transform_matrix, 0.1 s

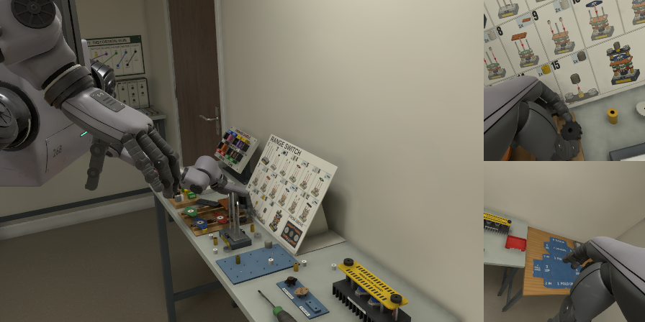R 325 -311 514, 0 0 -100, 100 0 0, 96, tips 15 -12 123, 26 105 124, 5 106 125, -16 106 122, -40 102 103. L 361 577 20, 15 -20 -97, -75 -66 2, 17, tips 15 -22 124, 22 -64 126, 5 -44 66, -12 -41 59, -27 -38 53. Base. Camera 554 -887 752, -12 94 -33, 99 11 -4
right matrix: 0.000 1.000 0.000 0.325 1.000 0.000 0.000 -0.311 0.000 0.000 -1.000 0.514; gripper: 0.096; thumb: 0.015 -0.012 0.123; index: 0.026 0.105 0.124; middle: 0.005 0.106 0.125; ring: -0.016 0.106 0.122; little: -0.040 0.102 0.103
left matrix: 0.644 -0.750 0.152 0.361 -0.722 -0.662 -0.201 0.577 0.251 0.020 -0.968 0.020; gripper: 0.017; thumb: 0.015 -0.022 0.124; index: 0.022 -0.064 0.126; middle: 0.005 -0.044 0.066; ring: -0.012 -0.041 0.059; little: -0.027 -0.038 0.053
base: 0.000 0.000 0.000

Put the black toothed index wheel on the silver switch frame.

right matrix: 0.000 1.000 0.000 0.325 1.000 0.000 0.000 -0.310 0.000 0.000 -1.000 0.514
left matrix: 0.683 -0.714 0.156 0.363 -0.689 -0.700 -0.188 0.571 0.243 0.021 -0.970 0.049; gripper: 0.002; thumb: 0.016 -0.028 0.123; index: 0.022 -0.060 0.125; middle: 0.005 -0.044 0.064; ring: -0.011 -0.041 0.059
